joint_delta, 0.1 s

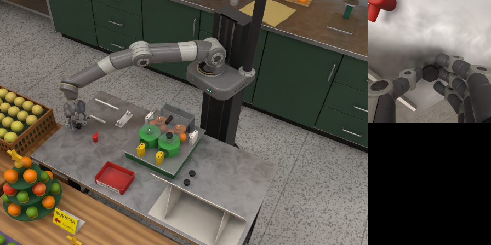R joints 23 74 -18 48 0 71 -30, 696 -377 32, 0 0 -100, 88 -48 0, 25, tips 0 -24 175, 30 19 177, 0 25 179, -30 20 177. Torso joints 812. Base. Camera 1385 1008 1572, -52 -46 -72, -69 72 4

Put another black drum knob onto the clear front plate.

R496475501519493507486485t500505498i500500500m500491498r500499500 B500500500
